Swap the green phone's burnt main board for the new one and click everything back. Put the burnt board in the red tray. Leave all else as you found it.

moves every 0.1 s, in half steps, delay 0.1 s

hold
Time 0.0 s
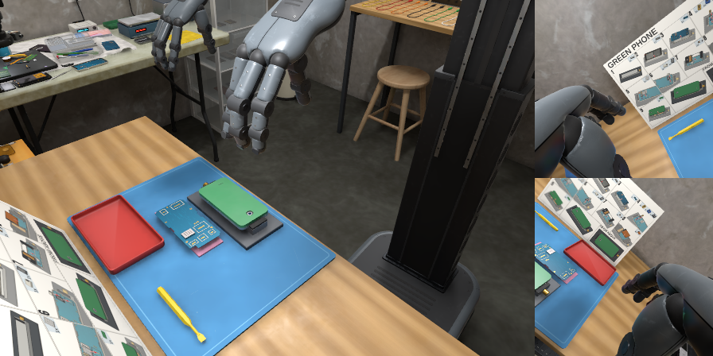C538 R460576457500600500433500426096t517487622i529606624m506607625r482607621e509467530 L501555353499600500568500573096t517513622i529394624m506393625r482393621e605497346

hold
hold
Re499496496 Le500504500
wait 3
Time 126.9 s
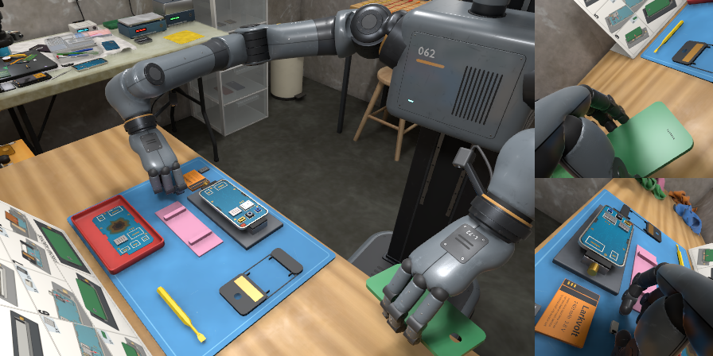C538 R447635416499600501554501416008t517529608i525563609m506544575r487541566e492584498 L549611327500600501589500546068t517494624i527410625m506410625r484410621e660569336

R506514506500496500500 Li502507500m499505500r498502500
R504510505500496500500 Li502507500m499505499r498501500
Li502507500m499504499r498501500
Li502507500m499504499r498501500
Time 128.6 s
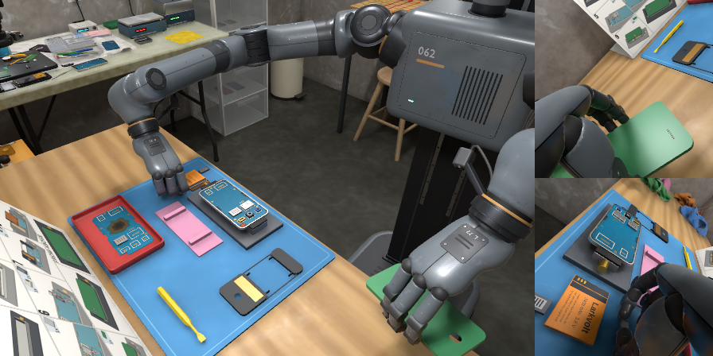C538 R448637417499600501556501417001t517532607i525556609m506544572r487541563e492585499 L549611328500600501589500546068t517494624i527410625m506410624r484410621e660569336

Rm500500497 Li502507500m499504500r498502500
Rm500500497r500500497 Li502507500m499504499r498502500
R500490500 Li502507501m499505500r498502500
R500476500m500500497r500501497 Li501507501m499504500r498502500
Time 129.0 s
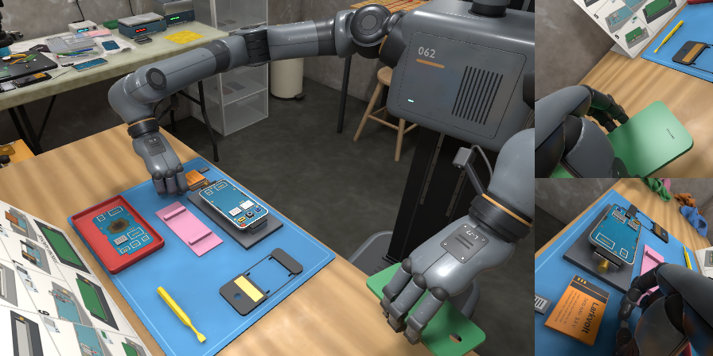C538 R448637417499600501556501417001t517532608i525556609m506544568r487541560e492585499 L549611328500600501589500546068t517494624i528410625m506410624r484410621e660569336

R509458496 Li501507500m499504500r498502500
R525448489m500500497r500501498 Li502507500m499505500r498502500
R546456478500502500500 Li502507500m499505500r498502500
R567478470500504500500 Li502507501m499504500r498502500
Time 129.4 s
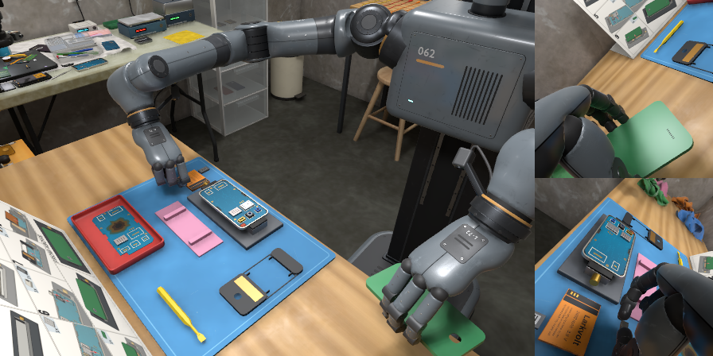C538 R451628415499600501556501417001t517533608i525556609m506544565r487542557e492582501 L549611328500600501589500546068t517494624i527410625m506410625r484410621e660569336

R575494466500504500500 Li502507501m499504500r498502500
R568502469500504500500e503492514 Li501507500m499504499r498502500
R552506475 Li502507500m499505500r498502500
R534512486 Li502507500m499504500r498502500
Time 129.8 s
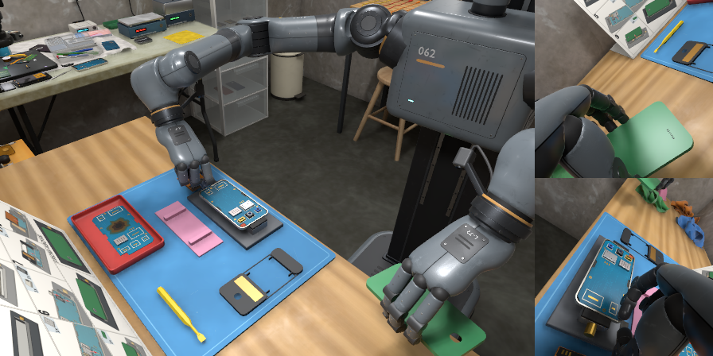C538 R466627409499600501553502415001t517533608i525556609m506544564r487542557e493580505 L549611327500600501589500546068t517494624i527410625m506410625r484410621e660569336

R516512493 Li502507501m499504500r498502500
R507506497 Li502507500m499504499r498502500
Li502507500m499505499r498502500
R500498500 Li502507500m499504500r498502500
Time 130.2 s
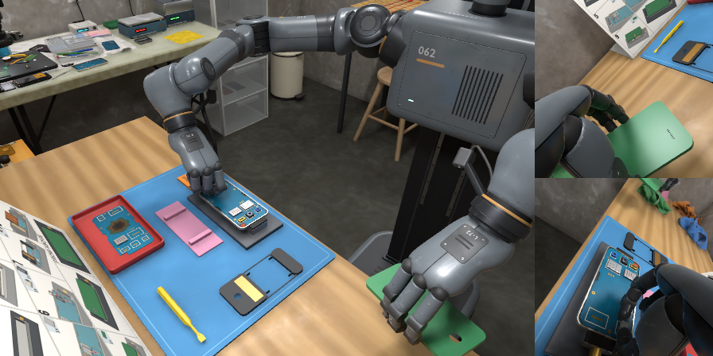C538 R469629407499600501553502415001t517533608i525556609m506544564r487542557e493581505 L549611327500600501589500546068t517494624i527410625m506410625r484410621e660569336

Li502507500m499504500r498502500
Li502507500m499504500r498502500
Li502507501m499505500r498502500
R502504501 Li501507501m499505500r498502500
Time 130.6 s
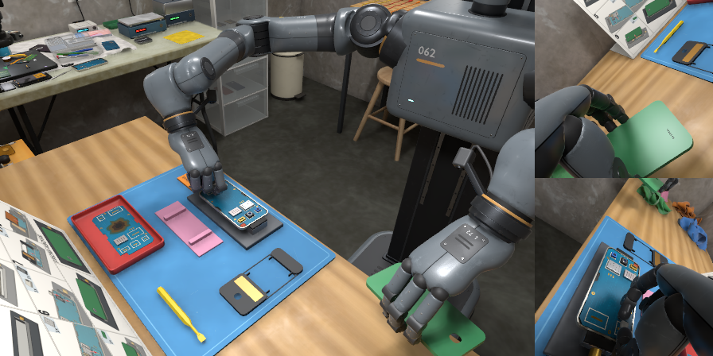C538 R469629407499600501553502415001t517533608i525556609m506544564r487542557e493581505 L549611327500600501589500546068t517494624i528410625m506410624r484410621e660569336

R503508499500502500500 Li501507501m499504500r498502500
R501510498 Li502507500m499504500r498502500
R500508500 Li502507500m499504500r498502500
R499506502 Li502507500m499505500r498502500
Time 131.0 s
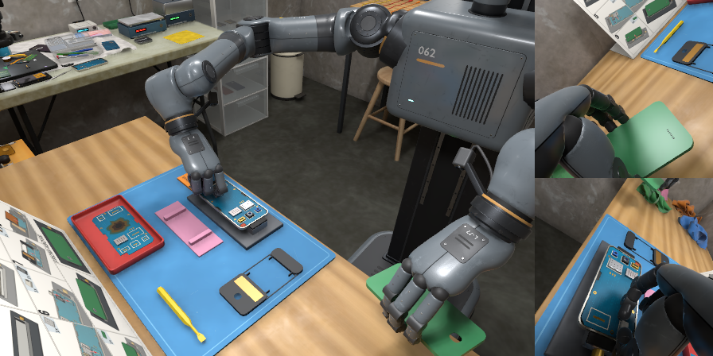C538 R470630407499600501552502415001t517532608i525556609m506544564r487542557e493582505 L549611328500600500589500546068t517494624i528410625m506410625r484410621e660569336

R499506502 Li502507501m499505500r498502500
Li502507501m499504500r498502501
Li502507500m499504499r498502501
Li502507500m499505500r498502500
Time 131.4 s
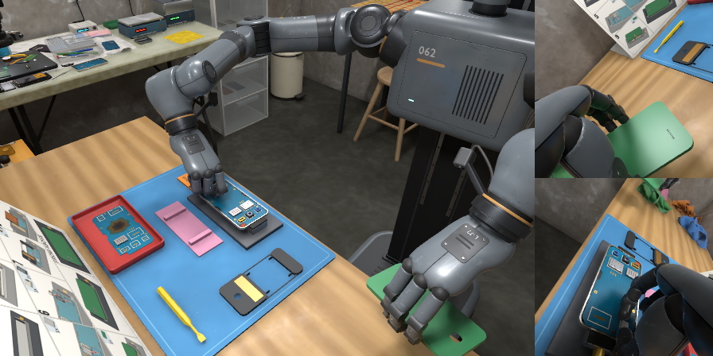C538 R470630407499600501552501415001t517533608i525556609m506544564r487542557e493582505 L549611328500600500589500546068t517494624i527410625m506410625r484410621e660569336

Li502507500m499504500r498501500
Rt502507497i500493497m500501500r500501500 Li502507501m499504500r498501500
Rt501502499i500498499m500501500r500501500 Li502507500m499505499r498501500
R500504500t500499500i500501500m500499500r500499500 Li502507500m499505499r498501500
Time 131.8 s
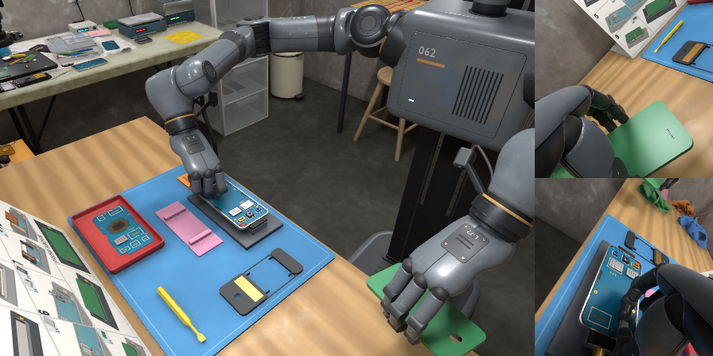C538 R470630407499600501552501415002t517532607i525557609m506545564r486543557e493582505 L549611328500600501589500546068t517494624i528410625m506410625r484410621e660569336

R499502502t500498500i500502500m500499500r500499500 Li502507500m499504499r498501500
R499496502t500497500i500503500 Li502507500m499504500r498502500
R497484510t500497500i500503500 Li502507500m499504500r498502500
R494476522t500499500i500503500m500500502r500500502 Li502507500m499505500r498502500
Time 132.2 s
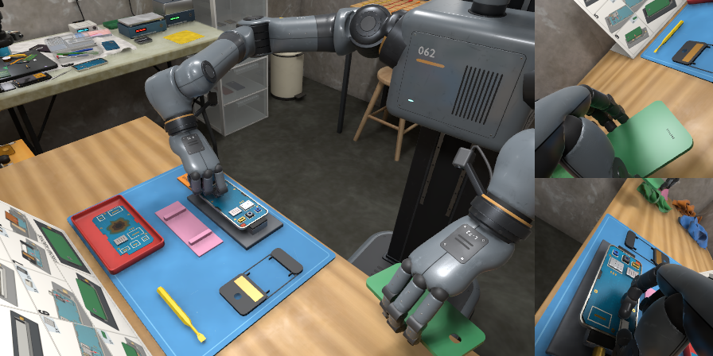C538 R469629408499600501552502415005t517530607i525559609m506544564r487542557e493581506 L549611327500600501589500546068t517494624i528410625m506410624r484410621e660569336

R485482552t500501500m500500506r500499505 Li501507501m499505500r498502500
R477490577m500500506r500498506 Li501507501m499505500r498502500
R472496593m500500506r500499506 Li501507501m499504500r498502500
R473504591m500500505r500500505e525454548 Li502507500m499504500r498502500
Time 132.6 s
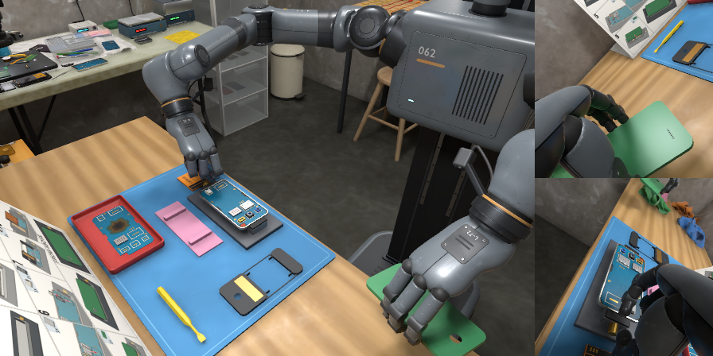C538 R465626420499600501552501415005t517530607i525561609m506544570r487540562e495577512 L549611327500600501589500546068t517494624i528410625m506410625r484410621e660569336

R478520575m500500504 Li502507500m499504500r498502500
R483534555r500500502 Li502507500m499505500r498502500
R491538530 Li502507501m499505500r498502500
R497530510 Li502507501m499504500r498502500
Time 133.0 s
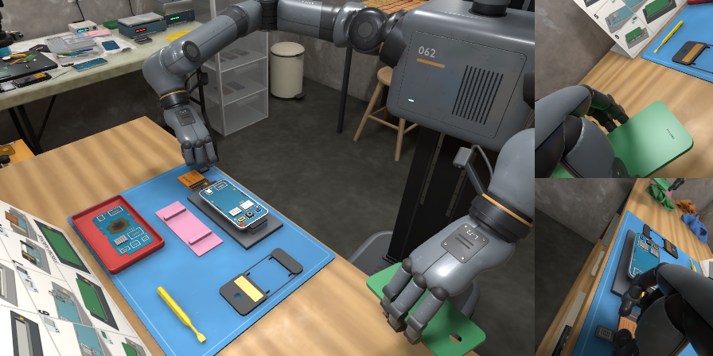C538 R461632435499600501552501415005t517531607i525561609m506544574r487540566e500570521 L549611328500600501589500546068t517494624i528410625m506410625r484410621e660569336

R500516500 Li501507501m499504500r498502500
Li502507500m499505500r498502500
Li502507500m499505500r498502500
R502500501500498500500 Li502507500m499504500r498502500
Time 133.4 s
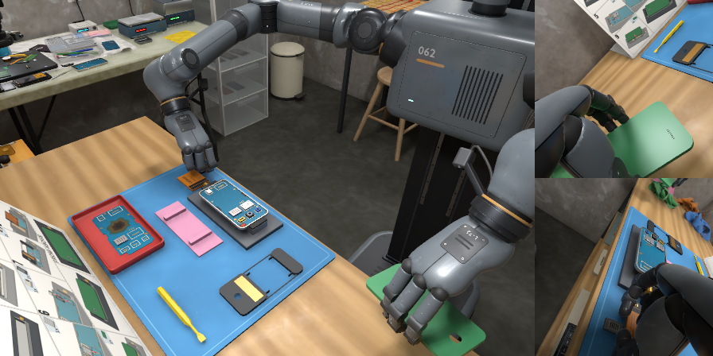C538 R461634435499600501552502415005t517531607i525561609m506544574r487540567e500571521 L549611327500600501589500546068t517494624i527410625m506410625r484410621e660569336

Li502507500m499504499r498502500
Li502507500m499504499r498502500
Li502507500m499504499r498502500
R503506502 Li502507500m499504500r498502500
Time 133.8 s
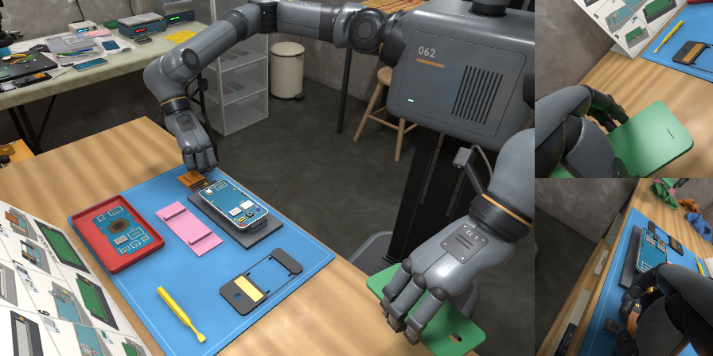C538 R461635435499600501553502415005t517531607i525561609m506544574r487540567e500571521 L549611327500600501589500546068t517494624i528410625m506410624r484410621e660569336

R504512505 Li502507500m499504500r498502500
R506516506 Li502507500m499504500r498502500
R506514506 Li501507501m499505500r498502500
Li501507501m499505500r498502500
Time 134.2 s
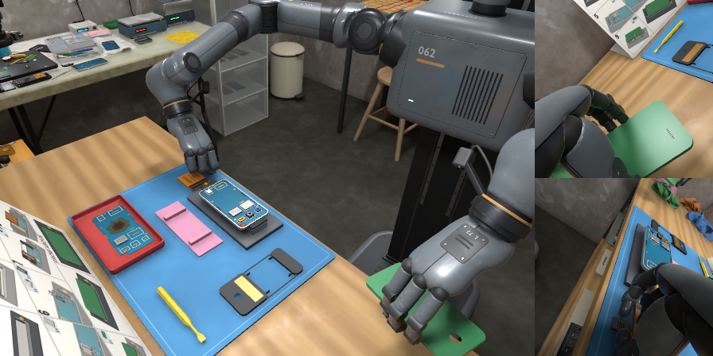C538 R462637436499600501553502415005t517531607i525561609m506544574r487540567e500571522 L549611327500600501589500546068t517494624i528410625m506410624r484410621e660569336

Li501507501m499504500r498502500
Li502507500m499504500r498502500
Li502507500m499504500r498502500
Rt501503501i500496500 Li502507500m499505500r498502500
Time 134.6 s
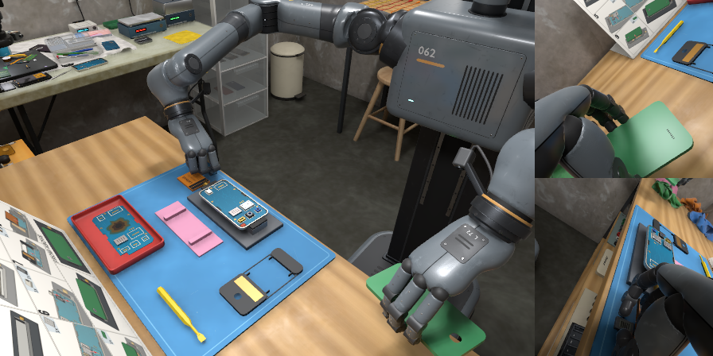C538 R462638436499600501553502415005t517531607i525561609m506544574r487540567e500571522 L549611327500600501589500546068t517494624i528410625m506410625r484410621e660569336

Rt501505501i500495500 Li502507501m499505500r498502500
Rt500505500i499495500 Li502507501m499504500r498502500
Rt500499499i500499499 Li502507501m499504500r498502500
Rt501502498i500496497r500500499 Li502507500m499504500r498502500
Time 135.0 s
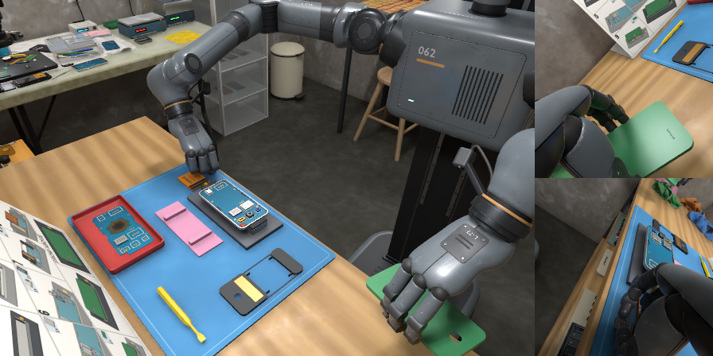C538 R462637436499600501553502415001t517533608i525558610m506544574r487540567e500571522 L549611328500600501589500546068t517494624i528410625m506410625r484410621e660569336

Rt501503498m500500498r500500498 Li502507500m499505500r498502500
Rt501505498i500496498m500500497r500500497 Li502507500m499505500r498502500
Ri500495498m500500497r500500497 Li502507500m499504499r498502500
Rt501506498m500500497r500500497 Li502507500m499504499r498502500
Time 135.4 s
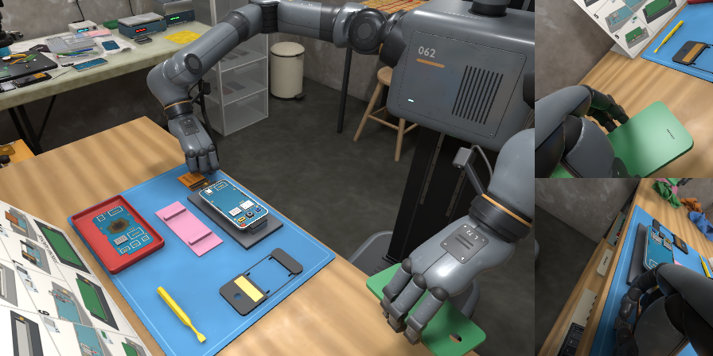C538 R462638436499600501553502415001t517533607i525557609m506544572r487540564e500571522 L549611327500600501589500546068t517494624i527410625m506410625r484410621e660569336

Ri500494497m500500497r500500497 Li502507501m499504500r498502500
Rt501507497i500493496m500500497 Li502507500m499504500r498502500
Rt501508497i499492496m500500497r500501498 Li502507500m499505500r498502501
R500500500 Li502507500m499505500r498502501
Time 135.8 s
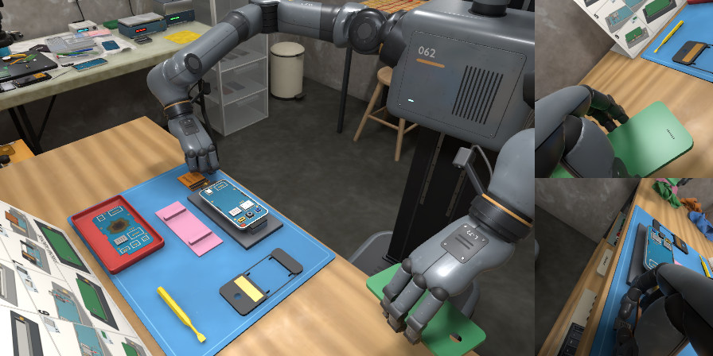C538 R462637436499600501553502415001t517533608i525557609m506544568r487541560e500571522 L549611327500600501589500546068t517494624i528410625m506410625r484410621e660569336

R500498500t501509496i499491495m500500497r500501498 Li502507501m499505500r498502500
Li502507501m499504500r498501500
R500492500t501510495i499490494m500501498r500501498 Li502507501m499504500r498501500
R500474500 Li502507500m499504499r498501500
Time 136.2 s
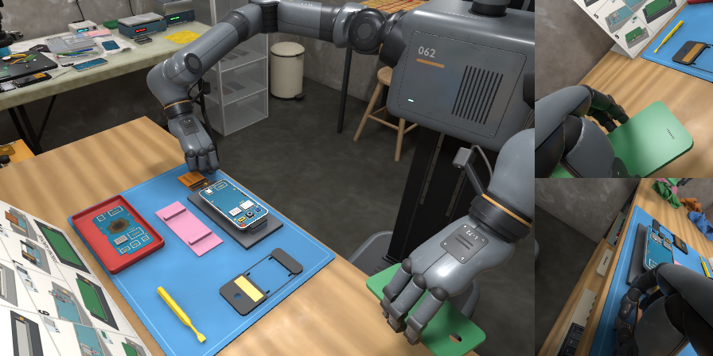C538 R462637436499600501553502415001t517533608i525557609m506544565r487542558e500571522 L549611327500600501589500546068t517494624i528410625m506410625r484410621e660569336

R503456495 Li502507500m499505500r498501500
R515452474 Li502507500m499505500r498501500
R526458453 Li502507500m499504500r498502500
R535476430 Li502507501m499504500r498502500
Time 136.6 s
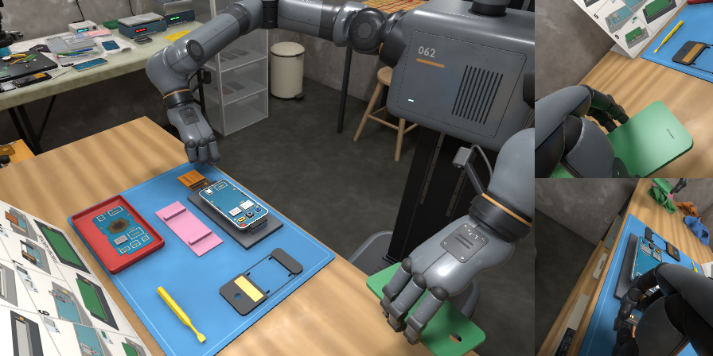C538 R465628431499600501553502415001t517533608i525557609m506545564r487542558e500569521 L549611328500600500589500546068t517494624i528410625m506410625r484410621e660569336

R540492422 Li502507501m499505500r498502500
R540502426m500500499r500501499 Li502507501m499505500r498502500
R533504438 Li502507500m499505500r498502500
R523508458500502500500 Li502507500m499504500r498502500
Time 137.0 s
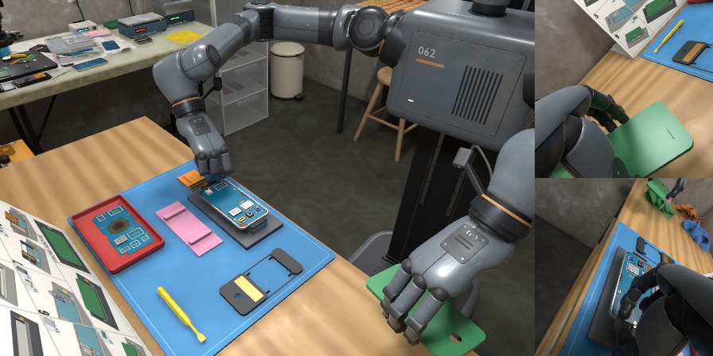C538 R472627417499600502553502415001t517533608i525557609m506545564r486543557e497575515 L549611327500600500589500546068t517494624i528410625m506410625r484410621e660569336

R514510476 Li502507500m499504500r498502500
R506508490e498496496 Li502507500m499504499r498502500
Re498492499 Li502507500m499505499r498502500
Li502507500m499504499r498502500
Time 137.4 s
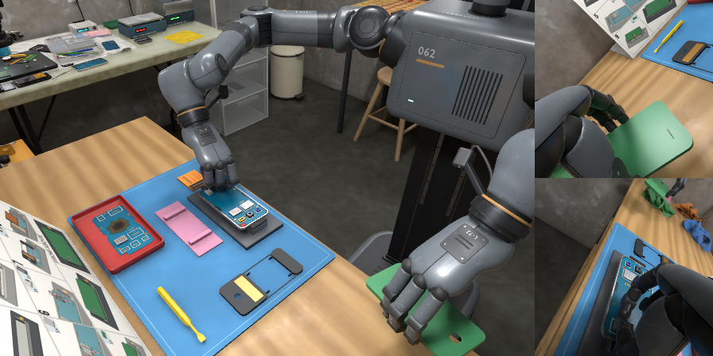C538 R475629413499600502552502415001t517533608i525557609m506545564r486543557e495577512 L549611328500600501589500546068t517494624i527410625m506410624r484410621e660569336

Li502507500m499504500r498502500
Li502507500m499504500r498502500
R503504499 Li502507500m499504500r498502500
R503508499 Li502507501m499505500r498502500
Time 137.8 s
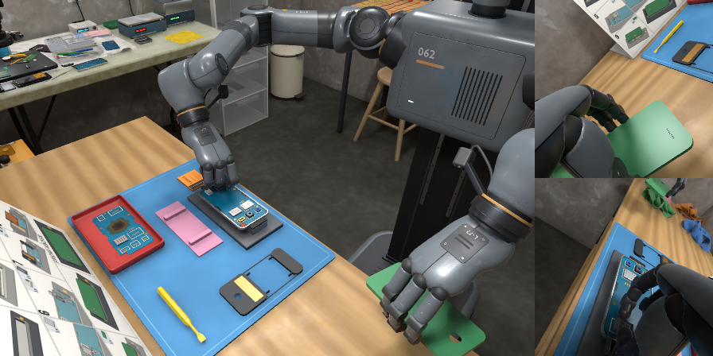C538 R475629412499600502552502415001t517533608i525557609m506545564r486543557e495577512 L549611327500600500589500546068t517494624i528410624m506410624r484410621e660569336

R503510499 Li501507501m499505500r498502500
R500508500 Li501507501m499504500r498502500
R500506500 Li502507501m499504500r498502500
R499506502 Li502507500m499504500r498502500
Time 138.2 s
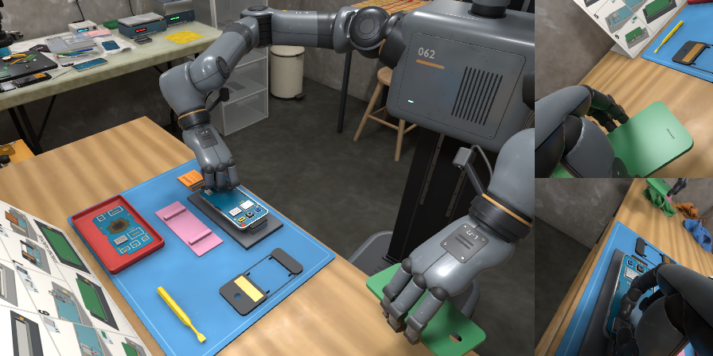C538 R475630412499600501552502415001t517533608i525557609m506545564r486543557e495577512 L549611328500600500589500546068t517494624i528410625m506410625r484410621e660569336

Li502507500m499505500r498502500
R499506502 Li502507500m499505500r498502500
Li502507501m499504500r498502500
Li502507500m499504499r498502500
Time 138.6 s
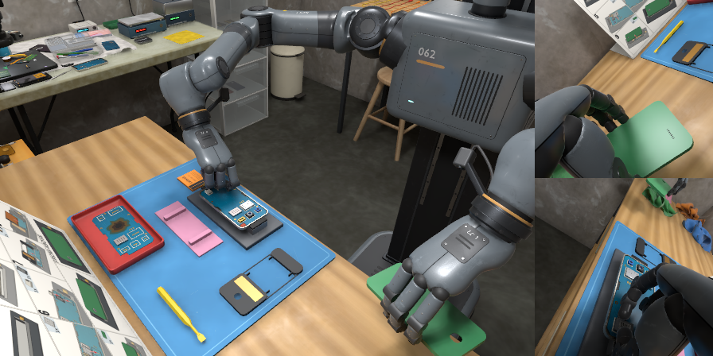C538 R475630412499600501552502415001t517533608i525557609m506545564r486543557e495577512 L549611328500600501589500546068t517494624i527410625m506410625r484410621e660569336

Rt501507497i499493496 Li502507500m499504499r498502500
R499504502t501502499i500498499 Li502507500m499504500r498502500
R499502502t500499500i500501500 Li502507500m499504500r498502500
R499500502t500498500i500502500 Li502507500m499505500r498502500
R500496500500502500500t500497500i500503500 Li502507501m499505500r498502500
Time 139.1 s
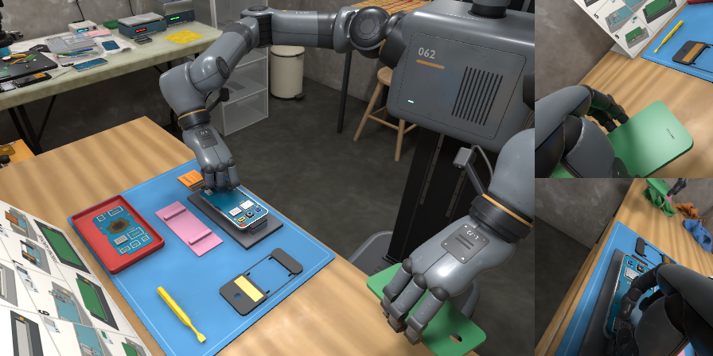C538 R475630412499600502552502415002t517532607i525557609m506545564r486543557e495577512 L549611327500600501589500546068t517494624i528410625m506410624r484410621e660569336

R502486492499506502500t500497500i500503500 Li502507501m499504500r498502500
R505478477499516502500t500494500i501507500m500499504r500499503 Li501507501m499504500r498502500
R510482448498534499500t500491501i501512500m500500506r500499505 Li502507500m499504500r498502500
R517490421497554498500t500486502i501515500m500500506r500499505 Li502507500m499505500r498502500
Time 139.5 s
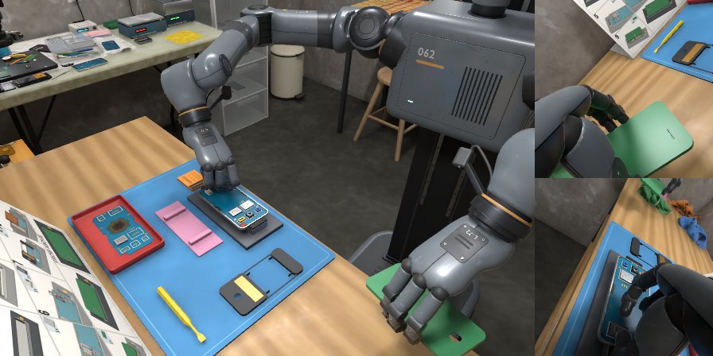C538 R475628410499600501547502412008t517529607i525562609m506544564r486543557e495577512 L549611328500600500589500546068t517494624i528410625m506410625r484410621e660569336

R519498406497566498500t500485506i501515504m500500506r500499505 Li502507500m499505500r498502500
R520498400497570498500t500490503m500500505r500499504 Li502507501m499504500r498502500
R524500395495572497500m500500504r500499504 Li502507501m499504500r498502500
R525500393494574499500 Li502507500m499504499r498502500
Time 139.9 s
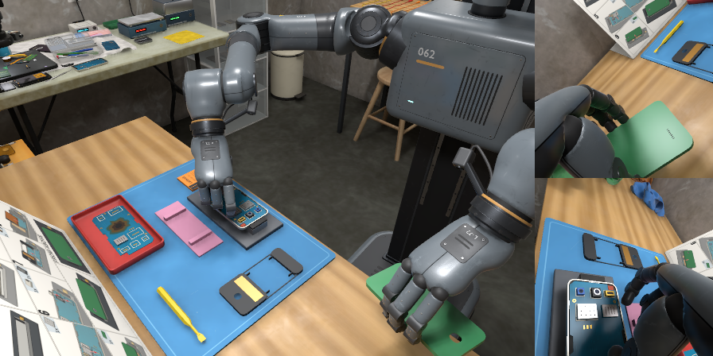C538 R480626389502600500498500400034t517512612i527580613m506544573r487541565e492583500 L549611328500600500589500546068t517494624i528410625m506410625r484410621e660569336

R524500395497574498500 Li502507500m499505500r498502500
R523498392495574497500 Li502507500m499504500r498502500
R524500395495574497500 Li502507501m499504500r498502501
R523504400498570496500 Li502507500m499504499r498502501
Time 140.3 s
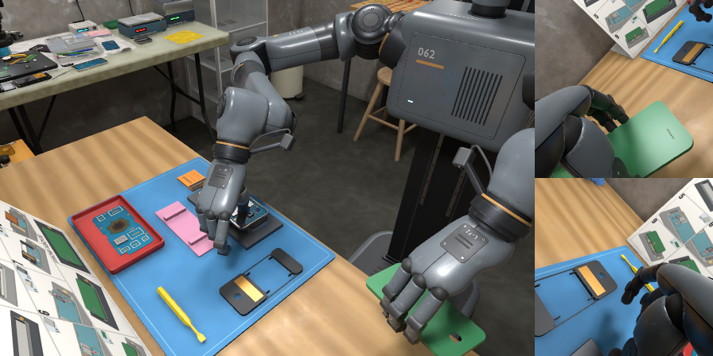C538 R485626366505600495447498415035t517511611i527581613m506544575r487541566e492593477 L549611327500600500589500546068t517494624i527410625m506410625r484410621e660569336

R518516415499560497500 Li502507500m499505499r498502500
R515526437498546499500 Li502507500m499505500r498501500
R509532466498526499500 Li502507500m499504500r498501500
R502530489 Li502507500m499504500r498501500
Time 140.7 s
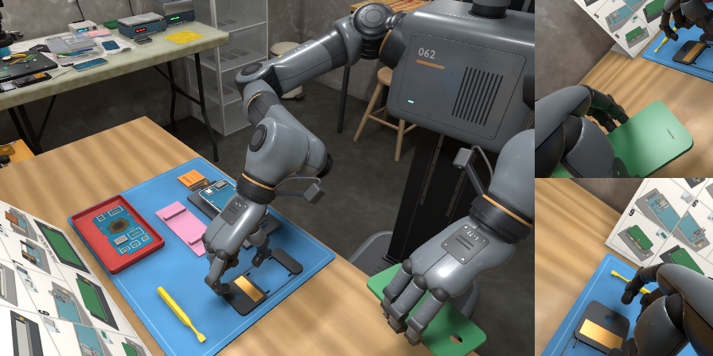C538 R489630350506600493418500442035t517511611i527581613m506544575r487541566e497597458 L549611327500600501589500546068t517494624i528410625m506410624r484410621e660569336

R498518499 Li502507501m499504500r498501500
R500506500 Li502507501m499505500r498501500
Li501507501m499505500r498501500
Li502507500m499505499r498502500
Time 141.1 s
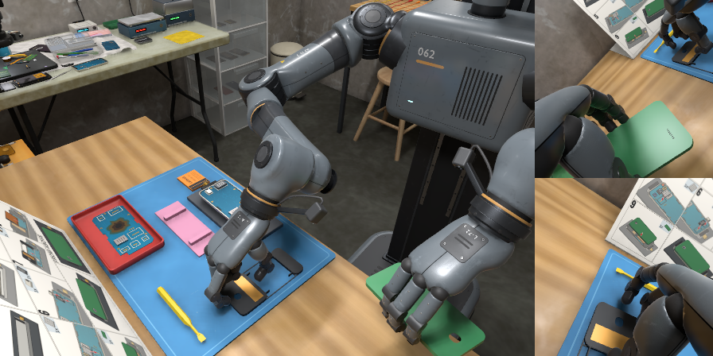C538 R489633349505600492418500443035t517511611i527581613m506544575r487541566e497598458 L549611328500600500589500546068t517494624i528410625m506410625r484410621e660569336

R501496503t501504496i500497496 Li502507500m499505500r498502500
R501480503t500509496i499491496 Li502507500m499504500r498502500
R498464511502494501500t500512497i499489497 Li502507500m499504500r498502500
R491462539501472503500t500511499i499490499 Li502507501m499505500r498502500
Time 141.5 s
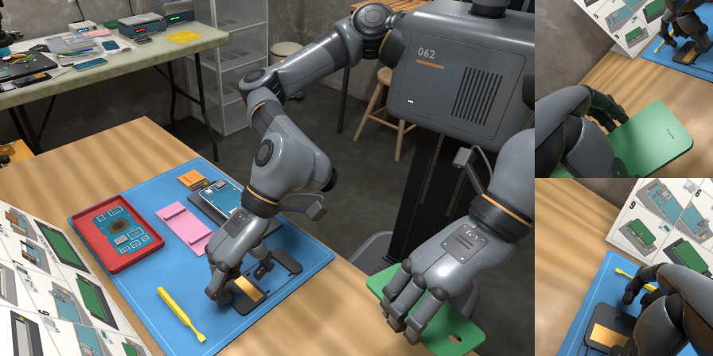C538 R489631350505600492418500443025t517517608i526575609m506544575r487541566e497597459 L549611327500600501589500546068t517494624i528410625m506410625r484410621e660569336

R482468569501452505500t500510500i499489500 Li502507501m499505500r498502500
R477482592501438505500i499495500e472470621 Li501507501m499505500r498502500
R475494599501430505500t500505500i499495500 Li502507500m499504500r498502500
R476500602502428504500t500496499i500498499 Li502507500m499504500r498502500
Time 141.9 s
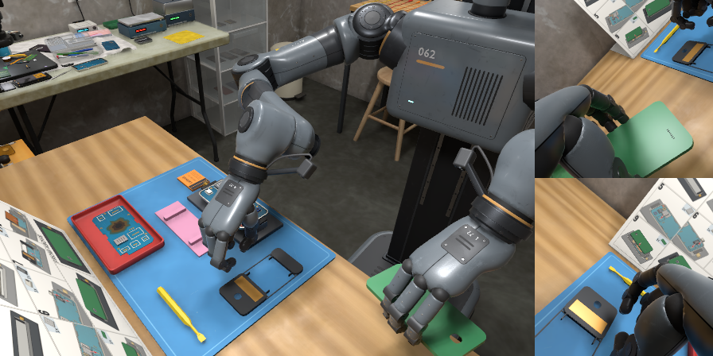C538 R485625365503600495444497417008t517529608i525564609m506544575r487541566e491591482 L549611327500600501589500546068t517494624i528410625m506410625r484410621e660569336

R476502602502428504500t501497499i500494498m500500499r500500499 Li502507500m499504500r498502500
R475500604502426504500t500501500i500499500m500500501r500499500 Li502507500m499505499r498502500
R476498602503428502500 Li502507500m499505499r498502500
R474498601504428500500t500504500m500500501r500500501 Li502507500m499504499r498502500
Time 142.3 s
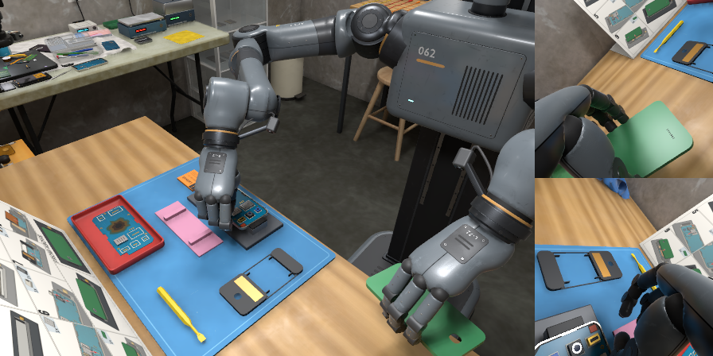C538 R480626387500600498494498400007t517528608i525560608m506544575r487540566e492581503 L549611328500600501589500546068t517494624i527410625m506410625r484410621e660569336

R477498596504430500500t500501499i500498499m500500499r500501500 Li502507500m499504500r498502500
R481500586504438500500t501504498i500495498m500500497r500500497 Li502507500m499504500r498502500
R484502570503450499500t500501500i500501500m500500499r500499500 Li502507500m499504500r498502500
R487506548503464499500m500500501r500500501 Li501507501m499505500r498502500
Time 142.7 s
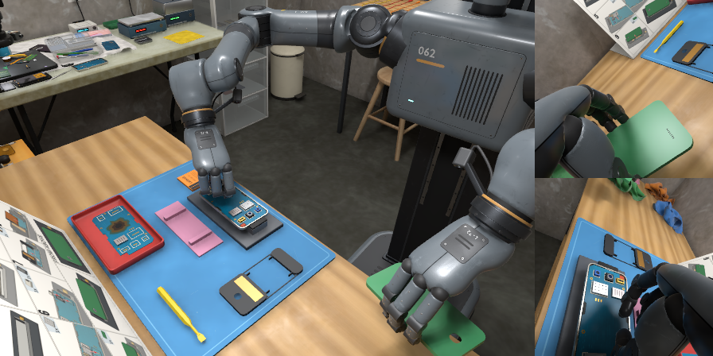C538 R475625404499600500536500407004t518531607i525559608m506544574r487541566e494576510 L549611327500600501589500546068t517494624i528410624m506410624r484410621e660569336

R491508530503478499500 Li501507501m499505500r498502500
R497506512 Li501507501m499504500r498502500
Li501507500m499504500r498502500
Li502507500m499504500r498502500
